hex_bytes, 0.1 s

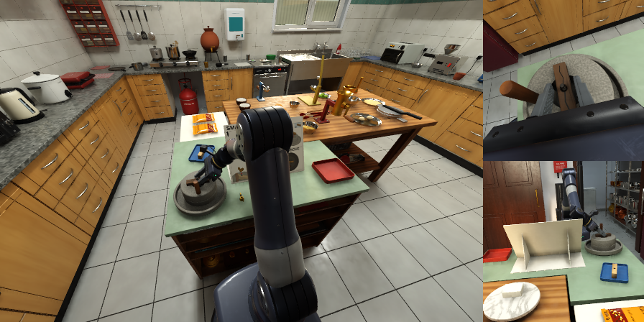R -196 548 481, -74 66 -16, -22 -1 98, 37. Base. Head -20 42. Camera 656, 0 67 74, 100 0 0

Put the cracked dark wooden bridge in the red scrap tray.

7FE7FA7FD7F08137EFFF9800800800800800
